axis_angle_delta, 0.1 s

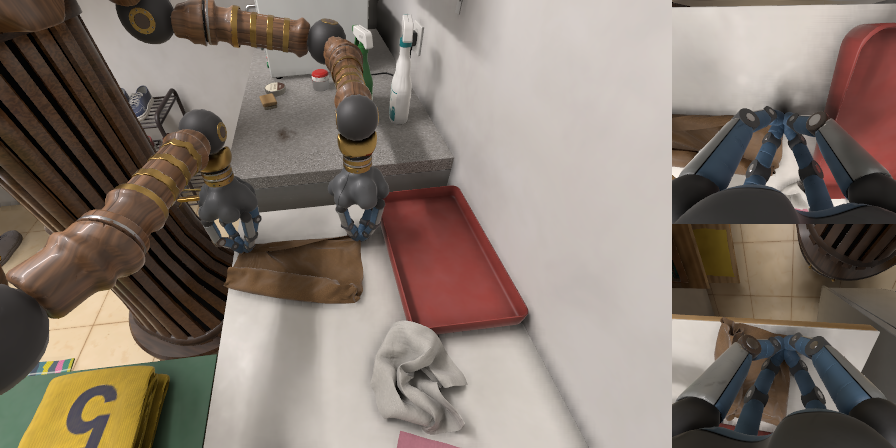R 435 -85 844, 7 -13 -99, 34 93 -10, 2, tips 0 -10 179, 10 -1 180, -2 12 178, -11 2 180. L 692 34 845, 6 -13 -99, 35 93 -10, 0, tips 0 10 179, 13 1 178, 1 -8 181, -9 0 181. Base. Camera 834 -444 1419, -26 62 -74, 94 33 -5

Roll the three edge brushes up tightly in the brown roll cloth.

right position: 0.0 0.0 0.0; gripper: 0.0; thumb: 0.0 1.3 -0.9; index: -2.2 0.1 -1.6; middle: 0.2 -2.0 -1.4; ring: 2.3 -0.2 -1.7
left position: 0.0 0.0 -0.1; thumb: 0.0 -1.4 -1.0; index: -1.9 -0.1 -1.4; middle: -0.1 2.4 -1.7; ring: 2.2 0.0 -1.8
base: 0.0 0.0 0.0
